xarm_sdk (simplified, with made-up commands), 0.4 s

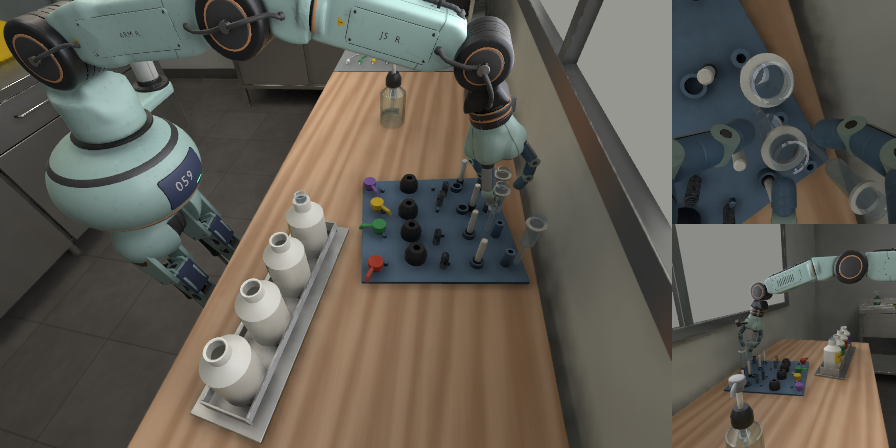R 792 3 130, 33 3 -94, 62 -76 19, 44, tips 0 -30 147, 26 15 146, -26 15 146. Base. Camera 642 -504 556, -23 64 -73, 97 23 -10
arm.set_servo_cartesian([791.7, 2.6, 130.2, 168.7, -15.7, 42.0])
arm.set_gripper_position(261)
arm.move_thumb(0.0, -29.8, 146.8)
arm.move_index(25.8, 15.0, 146.4)
arm.move_middle(-25.8, 14.9, 146.5)
base.move(0.0, 0.0, 0.0)

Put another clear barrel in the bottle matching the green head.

arm.set_servo_cartesian([792.0, 2.7, 130.8, 168.7, -15.8, 42.0])
arm.set_gripper_position(197)
arm.move_thumb(0.0, -22.7, 146.9)
arm.move_index(21.8, 13.0, 146.4)
arm.move_middle(-21.8, 12.9, 146.4)
